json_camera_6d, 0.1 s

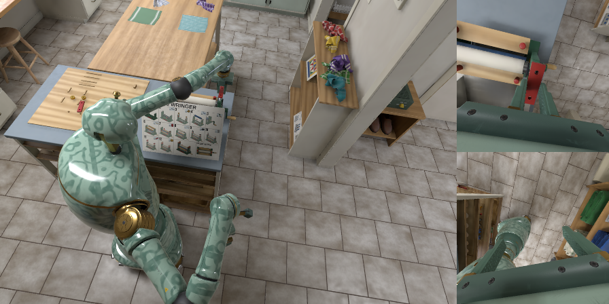R -27 281 945, -8 54 84, 37 80 -48, 110. L -38 -332 1392, -8 54 84, 99 16 0, 23. Base. Camera 1219, 9 -54 -84
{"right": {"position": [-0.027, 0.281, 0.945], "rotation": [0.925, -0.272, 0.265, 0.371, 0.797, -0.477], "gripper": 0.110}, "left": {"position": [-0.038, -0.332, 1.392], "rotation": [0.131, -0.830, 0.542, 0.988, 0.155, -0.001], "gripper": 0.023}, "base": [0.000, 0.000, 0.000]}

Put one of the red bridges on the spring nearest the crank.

{"right": {"position": [-0.027, 0.281, 0.945], "rotation": [0.925, -0.272, 0.265, 0.371, 0.797, -0.477], "gripper": 0.110}, "left": {"position": [-0.040, -0.332, 1.395], "rotation": [0.131, -0.830, 0.542, 0.988, 0.155, -0.001], "gripper": 0.000}, "base": [0.000, 0.000, 0.000]}
